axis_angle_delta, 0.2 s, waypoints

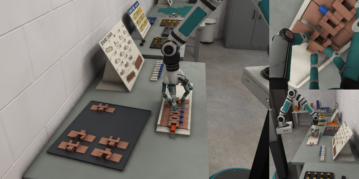R 459 -114 47, -16 11 -98, 79 -59 -19, 41, tips 0 -28 147, 102 -33 138, 17 24 147, -16 23 146, -101 -33 138. Base. Camera 764 912 703, -9 -86 -50, -99 11 -2

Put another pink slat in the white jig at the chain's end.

position: -0.1 0.1 -0.4; rotation: -0.03 -1.00 0.00 1.5; gripper: 2.6; thumb: 0.0 0.3 -0.2; index: 0.0 0.0 0.0; middle: -0.2 -0.4 -0.1; ring: 0.0 0.0 0.0; little: 0.0 0.0 0.0
base: 0.0 0.0 0.0
